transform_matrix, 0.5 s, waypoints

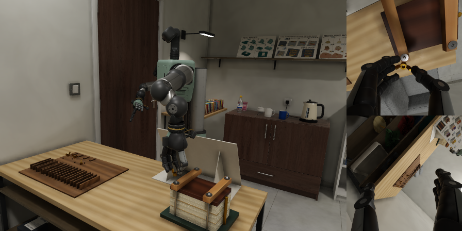R 278 -221 202, 34 76 -56, -31 65 69, 126, tips 0 -76 145, 23 74 147, 0 74 147, -23 74 147. L 318 818 216, -3 -4 -100, -27 96 -3, 34, tips 0 24 144, 23 -17 145, 0 -27 147, -23 -17 145. Base. Camera 611 1604 592, -33 -92 -21, -95 33 4
right matrix: -0.888 -0.311 0.340 0.278 0.062 0.652 0.756 -0.221 -0.457 0.692 -0.559 0.202; gripper: 0.126; thumb: 0.000 -0.076 0.145; index: 0.023 0.074 0.147; middle: 0.000 0.074 0.147; ring: -0.023 0.074 0.147
left matrix: -0.961 -0.274 -0.031 0.318 -0.273 0.961 -0.042 0.818 0.041 -0.032 -0.999 0.216; gripper: 0.034; thumb: 0.000 0.024 0.144; index: 0.023 -0.017 0.145; middle: 0.000 -0.027 0.147; ring: -0.023 -0.017 0.145
base: 0.000 0.000 0.000

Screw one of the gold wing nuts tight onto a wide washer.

right matrix: -0.888 -0.311 0.340 0.279 0.062 0.651 0.757 -0.221 -0.456 0.693 -0.559 0.201; index: 0.023 0.074 0.146
left matrix: -0.961 -0.277 -0.023 0.320 -0.276 0.961 -0.036 0.819 0.032 -0.028 -0.999 0.215; gripper: 0.019; thumb: 0.000 0.017 0.142; index: 0.023 -0.018 0.145; middle: 0.000 -0.014 0.143; ring: -0.023 -0.018 0.145
